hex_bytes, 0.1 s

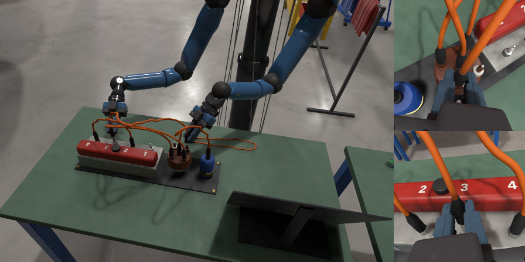R -330 777 795, 0 43 -90, -100 0 1, 17. L -6 749 739, -55 70 -45, -64 0 77, 16. Base. Camera 930, 2 70 72, 100 -3 0

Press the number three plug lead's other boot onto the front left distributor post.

800800800800800800FFF800800800800800800FFF800800800
